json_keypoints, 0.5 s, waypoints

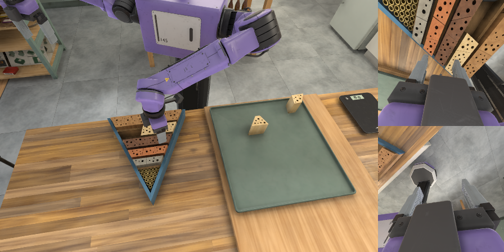R 388 -413 352, 0 0 -100, 0 -100 0, 94. L 515 60 140, 1 0 -100, -77 -64 0, 59. Base. Camera 875 287 787, -53 -17 -83, -30 95 0
{"right": {"points": [387.4, -412.9, 471.7, 387.5, -355.8, 351.8, 387.8, -469.8, 351.7]}, "left": {"points": [514.5, 60.2, 259.9, 484.9, 34.6, 139.7, 545.6, 85.0, 140.0]}, "base": [0.0, 0.0, 0.000]}

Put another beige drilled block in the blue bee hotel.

{"right": {"points": [387.7, -413.1, 471.7, 387.8, -356.1, 351.8, 388.1, -470.1, 351.7]}, "left": {"points": [547.3, 194.3, 262.8, 536.9, 155.8, 142.9, 558.1, 231.9, 142.7]}, "base": [0.0, -0.1, 0.000]}
